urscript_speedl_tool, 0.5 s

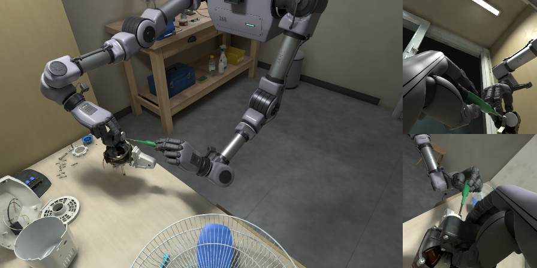R -309 544 635, 17 98 -9, 90 -19 -39, 37, tips 16 13 125, 22 64 125, 5 67 125, -12 43 55, -28 40 51. L -153 555 601, -97 -4 25, 5 94 33, 4, tips 15 -34 123, 21 -58 125, 5 -49 122, -12 -43 56, -28 -41 50. Base. Camera 797, -3 65 76, 100 4 0

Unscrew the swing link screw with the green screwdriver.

speedl(in_tool([0.000, 0.000, 0.000, 0.00, 0.00, 0.00]), a=5) # right
rq_move(196) # right
set_thumb([0.000, 0.000, 0.000]) # right
set_index([-0.002, -0.002, 0.000]) # right
set_middle([0.000, 0.000, 0.000]) # right
set_ring([0.000, 0.000, 0.000]) # right
set_little([0.000, 0.000, 0.000]) # right
speedl(in_tool([0.001, -0.003, -0.027, 0.00, 0.01, 0.20]), a=5) # left
rq_move(255) # left
set_thumb([0.000, 0.000, 0.000]) # left
set_index([0.000, 0.002, -0.001]) # left
set_middle([0.000, -0.003, 0.003]) # left
set_ring([0.000, 0.000, 0.000]) # left
set_little([0.000, 0.000, 0.000]) # left
set_base([0.000, 0.000, 0.000])
